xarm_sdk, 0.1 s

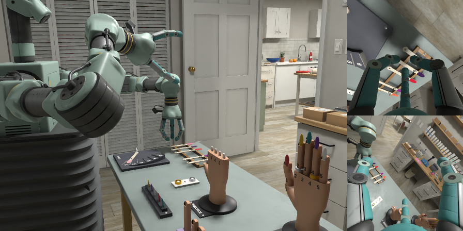R 462 -140 1179, 78 56 -29, 61 -78 14, 142, tips 0 -82 147, 71 41 147, -71 41 147. L 540 203 825, 0 0 -100, 22 98 0, 26, tips 0 21 147, 18 -11 146, -18 -11 146. Base. Camera 295 -1040 1201, 20 96 -21, 98 -21 -3
right.set_servo_cartesian([461.6, -139.6, 1178.6, 155.2, -71.2, 61.7])
right.set_gripper_position(850)
right.move_thumb(0.0, -81.8, 146.7)
right.move_index(70.7, 40.8, 146.7)
right.move_middle(-70.7, 40.8, 146.7)
left.set_servo_cartesian([539.9, 203.0, 824.6, -179.8, -0.2, 167.4])
left.set_gripper_position(156)
left.move_thumb(0.0, 20.9, 146.6)
left.move_index(18.3, -10.6, 146.4)
left.move_middle(-18.3, -10.5, 146.3)
base.move(0.0, 0.0, 0.0)

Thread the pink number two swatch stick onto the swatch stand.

right.set_servo_cartesian([461.7, -139.7, 1178.6, 154.9, -71.3, 62.0])
left.set_servo_cartesian([578.8, 216.5, 823.2, -179.8, -0.3, 185.4])
left.set_gripper_position(157)
left.move_thumb(0.0, 20.4, 146.0)
left.move_index(18.5, -10.6, 146.4)
left.move_middle(-18.4, -10.6, 146.2)
base.move(0.1, 0.0, 0.0)
